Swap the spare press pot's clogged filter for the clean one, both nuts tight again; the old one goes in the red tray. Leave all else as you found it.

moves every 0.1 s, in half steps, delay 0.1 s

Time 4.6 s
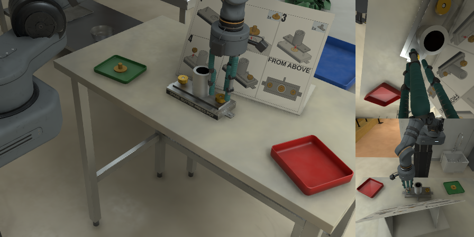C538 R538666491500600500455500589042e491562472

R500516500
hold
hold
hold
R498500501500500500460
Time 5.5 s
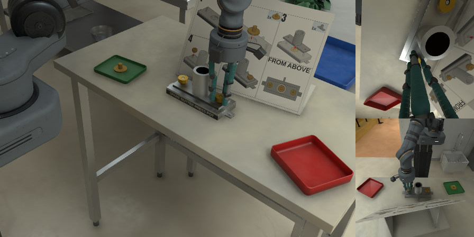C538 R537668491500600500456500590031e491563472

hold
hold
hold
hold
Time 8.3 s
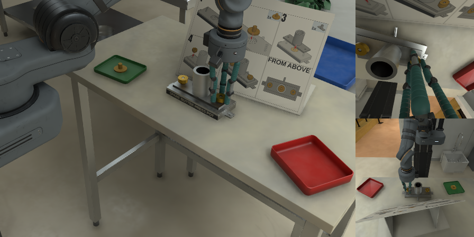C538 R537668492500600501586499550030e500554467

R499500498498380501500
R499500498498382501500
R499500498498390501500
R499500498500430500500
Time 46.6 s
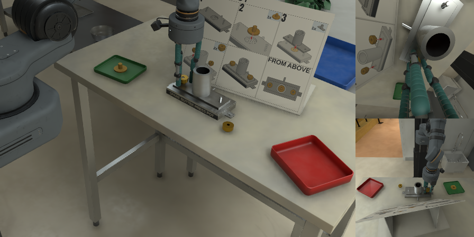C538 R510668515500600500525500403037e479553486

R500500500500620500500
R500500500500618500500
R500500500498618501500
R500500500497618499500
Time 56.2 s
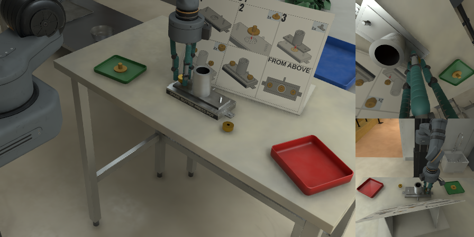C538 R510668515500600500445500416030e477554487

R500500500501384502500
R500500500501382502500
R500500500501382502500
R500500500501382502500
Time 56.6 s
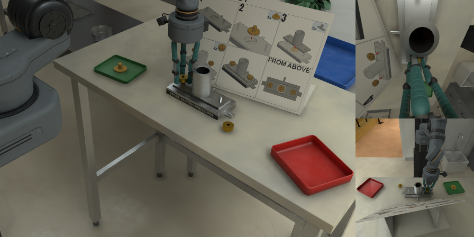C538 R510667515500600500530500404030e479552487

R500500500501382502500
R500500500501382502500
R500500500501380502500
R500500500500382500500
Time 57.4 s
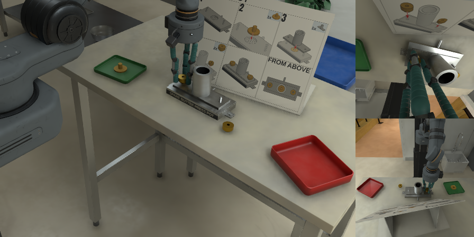C538 R510667515500600500588500548030e482551485

R500500500500382500500
R500500500498380501500
R500500500500382500500
R500500500500382500500
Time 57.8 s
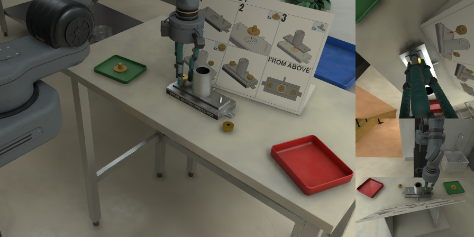C538 R510667515500600501518499598030e484551483

R500500500500408500500
R499500498500454500500
hold
hold
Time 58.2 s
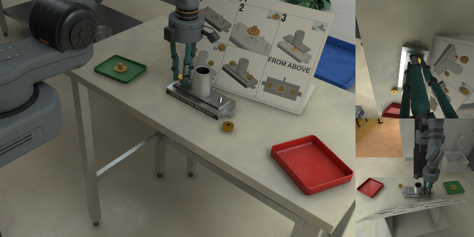C538 R510667515500600500476500597030e484551483

R500500500500502500510
R500500500500500500507
hold
hold
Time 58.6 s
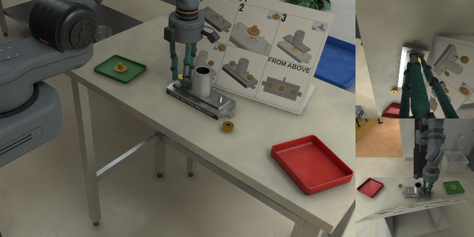C538 R510667515500600500476500597037e484551483

R500500500500510500500
R500500500500550500500
R500500500500594500500
R500500500500614500500
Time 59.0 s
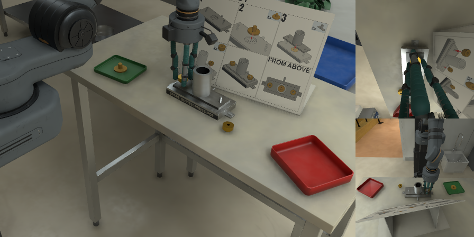C538 R510667515500600501512499599037e484551483

R500500500498618501500
R500500500498618501500
R500500500500618500500
R500500500499618498500e486500509
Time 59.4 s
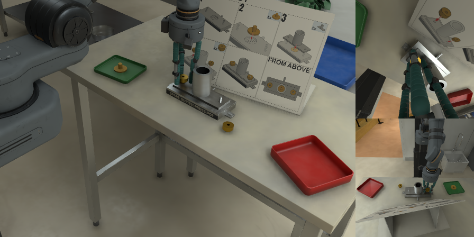C538 R510667515500600500584500554037e483551484

R500500500499618498500
R499500503500618500500
R501500502500618500500
R502500499500618500500
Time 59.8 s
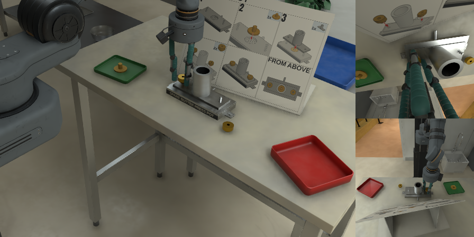C538 R510667515500600500595500468037e481551486

R500500500499618498500
R498500501499618498500
R498500501500618500500
R500498500500618500500
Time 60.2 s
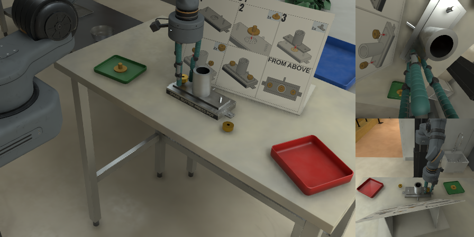C538 R510667515500600500535500406037e479552486

R502500499500618500500
R500500500500618500500
R501500502500616500500
R501500502497616499500
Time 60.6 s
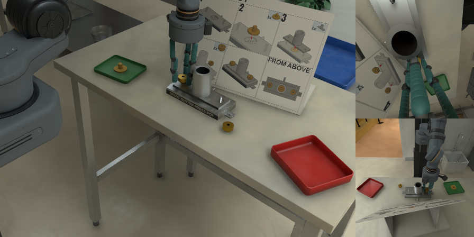C538 R510667515500600501450500413037e477553487

R500500500497618499500
R500500500500618500500
R500500500500618500500
R500500500499618498500
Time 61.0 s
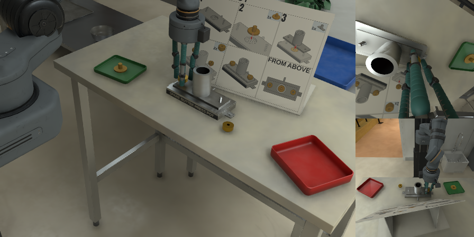C538 R510667515499600500401499484037e476555487

R500500500499618498500
R498500501500618500500
R500500500500610500463e485514499
R500500500498570501500
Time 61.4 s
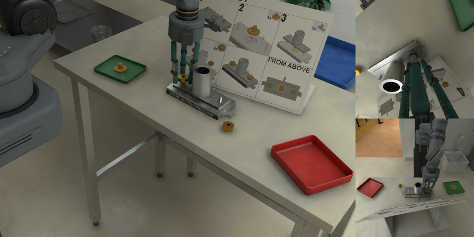C538 R510667515500600501423499564037e473557487

hold
R503500501499502498500
R501500502
hold
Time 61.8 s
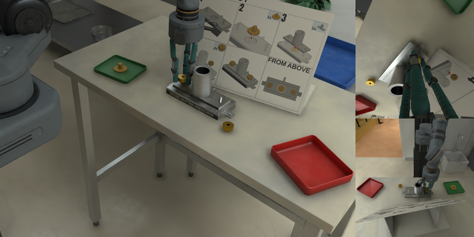C538 R510667515500600500431500573030e472558487

R501500502500500500500
hold
R501500502500492500500
R501500502500450500500
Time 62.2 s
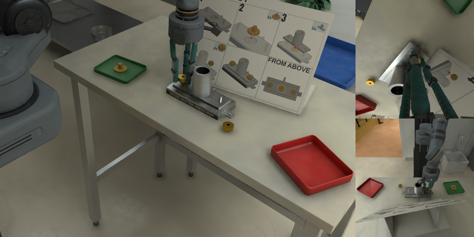C538 R510667515500600500430500571030e473558487

R501500502500406500500
R501500502500384500500
R501500502500380500500
R501500502500382500500
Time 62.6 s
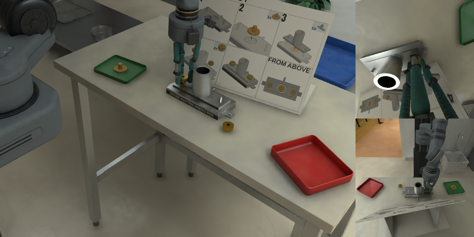C538 R510667515500600500400500502030e474556487

R501500502500380500500
R501500502501380502500
R501500502501382502500
R501500502500384500500
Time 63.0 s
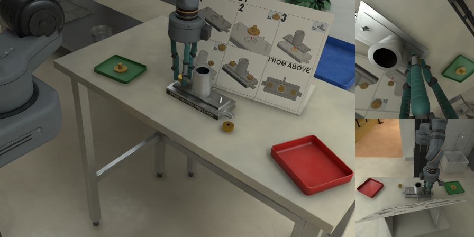C538 R510667515500600500436500423030e476554487

R500500500501382502500
R500500500501380502500
R500500500500382500500
R500500500500382500500
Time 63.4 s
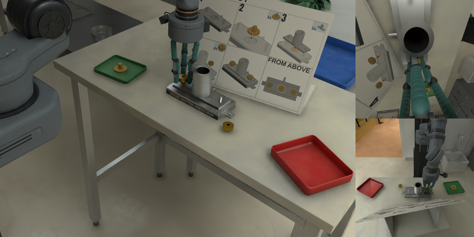C538 R510667515501600500519500402030e478552487

R500500500501382502500
R500500500501380502500
R500500500500380500500
R500500500500382500500
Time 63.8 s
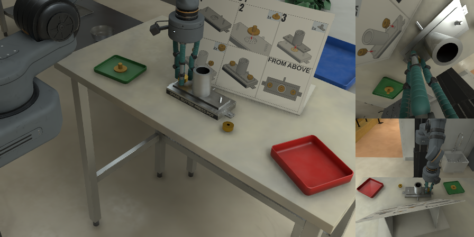C538 R510667515501600500588500453030e480551486

R500500500498384501500
R500500500498382501500
R500500500500382500500
R500500500500382500500
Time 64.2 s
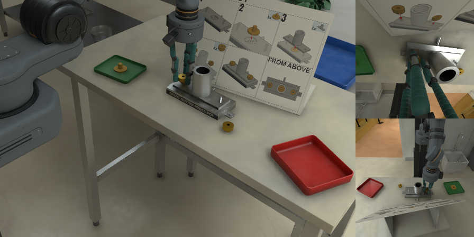C538 R510667515500600501592499538030e482550485

R500500500498382501500
R500500500500382500500
R500500500500382500500
R500500500500382500500
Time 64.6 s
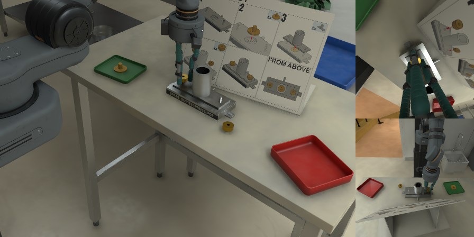C538 R510667515500600500529500596030e484550483

R500500500500390500500
R500500500500430500500
hold
R500500500500496500500
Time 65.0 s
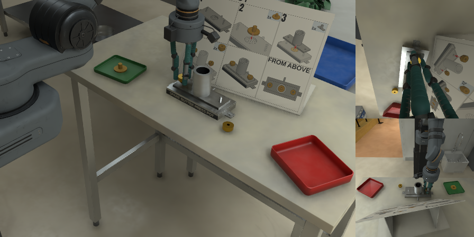C538 R510667515500600500476500597030e484551482

hold
hold
R500500500500500500510
R500500500500500500507
hold
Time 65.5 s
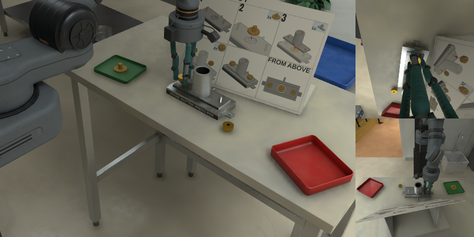C538 R510667515500600500476500597033e484551482

hold
R500500500500508500500
R500500500500550500500
R500500500500592500500
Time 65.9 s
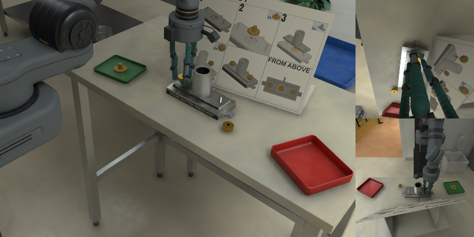C538 R510667515500600500483500598037e484551483

R500500500500612500500
R500500500498616501500
R500500500498618501500
R500500500500616500500
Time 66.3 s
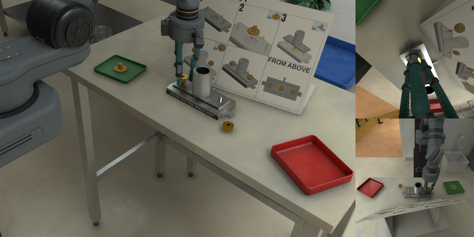C538 R510667515500600500561500579037e483551484

R500500500499616498500
R500500500499616498500e486502509
R500500500500616500500
R498500501500616500500
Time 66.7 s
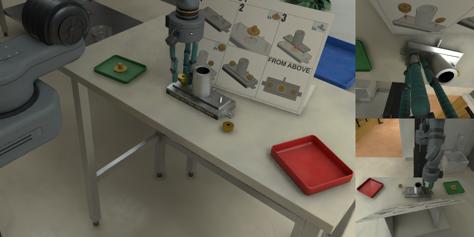C538 R510667515500600500600500504037e481551485

R500500500500616500500
R500500500500610500463
R500500500500568500500
R500500500499524498500
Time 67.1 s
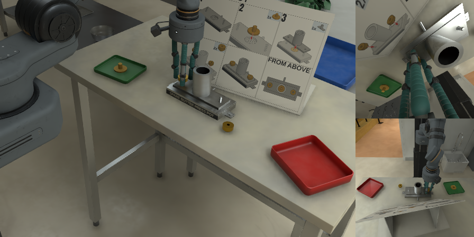C538 R510667515500600501572501430034e480551486

hold
R500500500
hold
hold
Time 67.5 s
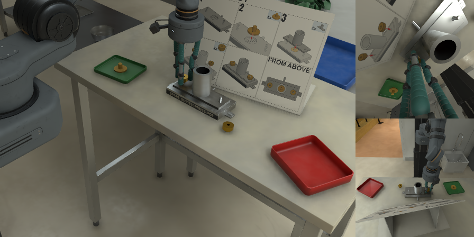C538 R510667515500600500569500427030e480551486

hold
R500500500500492500500
R500500500500450500500
R500498500500408500500
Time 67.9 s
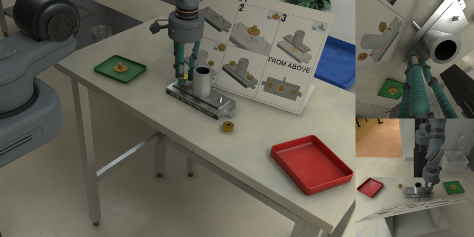C538 R510667515500600500574500432030e480551486

R500498500498388501500
R500498500500384500500
R500496500500384500500
R500496500498384501500
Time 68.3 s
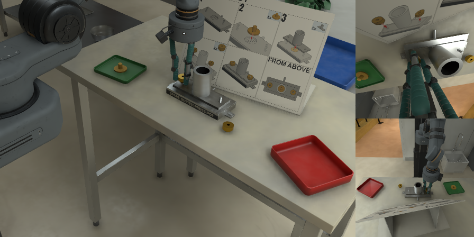C538 R510667515500600500600500509030e482550485

R500496500500384500500
R500494500500384500500
R500494500500382500500
R500494500500384500500
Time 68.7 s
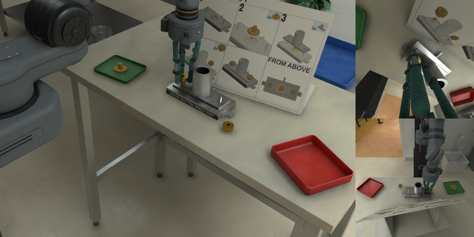C538 R510667515500600500557500582030e483550483

R500492500500384500500
R499494498500392500500
R499500498500432500500
hold
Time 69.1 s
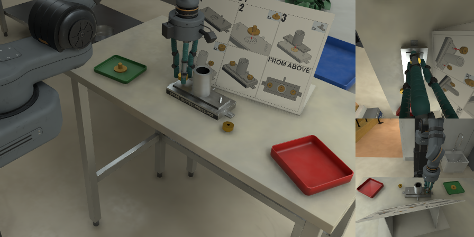C538 R510666515500600500481500598030e484550482

hold
R500498500500500500500
hold
hold
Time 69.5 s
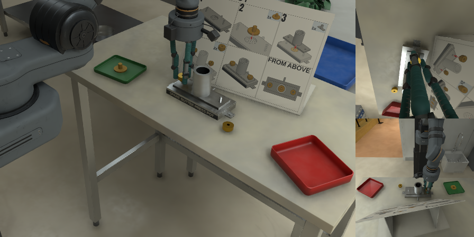C538 R510666515500600500476500597030e484550482

R500488500
R497476499500504500500
R485468499500526500500
R470472498498554501500
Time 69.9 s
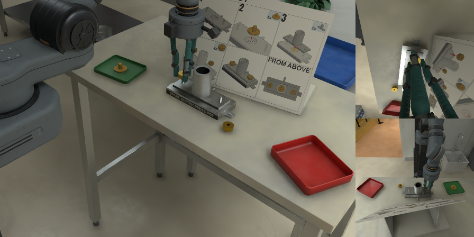C538 R510663515500600501480500598030e482547481

R445494500498578501500e461478516
R425520503500596500500
R417544504500604500500
R422556502498602501500
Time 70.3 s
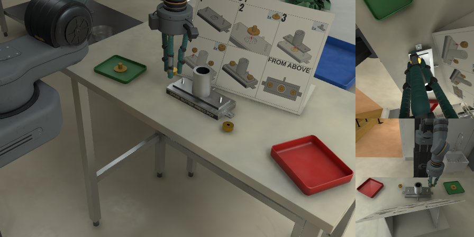C538 R497663516500600501541499591030e473544486

R447556500498586501500
R472548499500568500500
R489532500500540500500
R497516499
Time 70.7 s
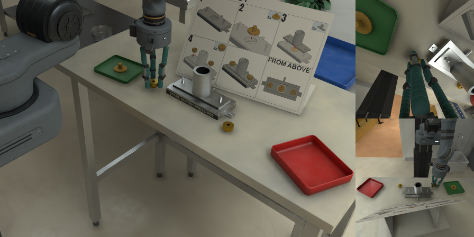C538 R487675516500600500584500554030e471549492

R500504500
hold
hold
R500502500500500500512
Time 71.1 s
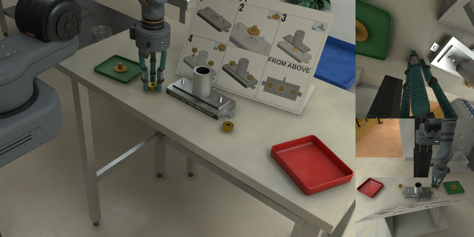C538 R487676516500600500586500552030e471549492

hold
hold
hold
hold
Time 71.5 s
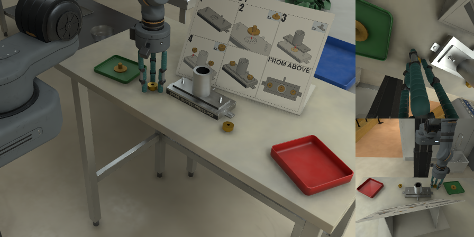C538 R487676516500600500586500552042e471550492

hold
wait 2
R500486500500516500500
R504468499500534500500
R513444495500548500500
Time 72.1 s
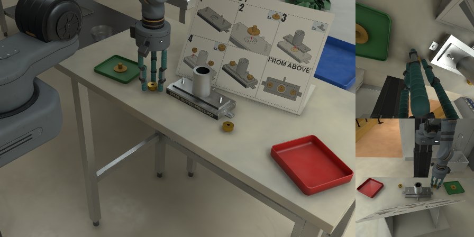C538 R487673516500600500591500541042e470547491

R528426490500558500529
R550424484500564500500
R570430477500566500500
R585440472499564503500
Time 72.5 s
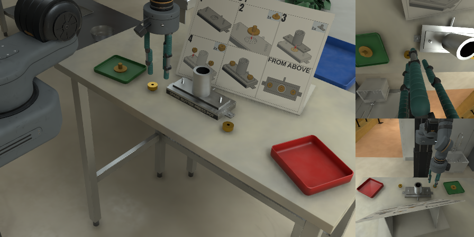C538 R497657513501600501600499496053e471539482

R597448468499564503500
R599456467500566500500
R593462469499564498500
R572478475499554498500
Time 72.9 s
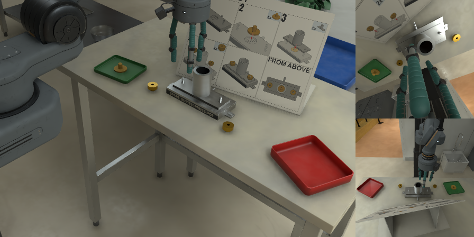C538 R517647506500600500587500450071e480540474

R550494484500542500500
R525502493500522500500
R508504497
R500502500499500498500
